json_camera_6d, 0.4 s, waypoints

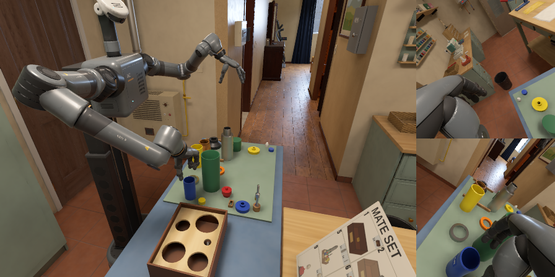R -82 126 869, 4 89 46, 47 -42 77, 61, tips 17 8 124, 27 86 125, 6 86 124, -13 40 67. L 126 -310 1212, 4 89 46, -99 -2 12, 96, tips 17 13 122, 29 -106 123, 6 -107 125, -18 -107 121. Base. Camera 663, -4 -89 -46
{"right": {"position": [-0.082, 0.126, 0.869], "rotation": [-0.880, -0.190, 0.436, 0.474, -0.420, 0.774], "gripper": 0.061, "thumb": [0.017, 0.008, 0.124], "index": [0.027, 0.086, 0.125], "middle": [0.006, 0.086, 0.124], "ring": [-0.013, 0.040, 0.067]}, "left": {"position": [0.126, -0.310, 1.212], "rotation": [-0.112, 0.460, -0.881, -0.993, -0.019, 0.116], "gripper": 0.096, "thumb": [0.017, 0.013, 0.122], "index": [0.029, -0.106, 0.123], "middle": [0.006, -0.107, 0.125], "ring": [-0.018, -0.107, 0.121]}, "base": [0.000, 0.000, 0.000]}

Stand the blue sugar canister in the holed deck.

{"right": {"position": [-0.079, 0.134, 0.895], "rotation": [-0.957, -0.099, 0.272, 0.287, -0.452, 0.845], "gripper": 0.062, "thumb": [0.017, 0.008, 0.124], "index": [0.027, 0.086, 0.125], "middle": [0.006, 0.086, 0.125], "ring": [-0.013, 0.040, 0.067]}, "left": {"position": [0.126, -0.310, 1.212], "rotation": [-0.112, 0.460, -0.881, -0.993, -0.019, 0.116], "gripper": 0.096, "thumb": [0.017, 0.013, 0.122], "index": [0.029, -0.106, 0.123], "middle": [0.006, -0.107, 0.125], "ring": [-0.018, -0.107, 0.121]}, "base": [0.000, 0.000, 0.000]}
